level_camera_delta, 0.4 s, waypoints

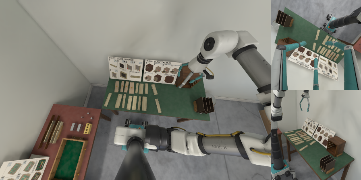R 307 556 304, 0 100 0, -99 1 12, 82, tips 0 -48 200, 41 24 200, -41 24 200. Base. Camera 1181, 0 92 40, 100 0 0

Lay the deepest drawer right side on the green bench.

R503500499501500501501t500500500i500500500m500500500 B502509501
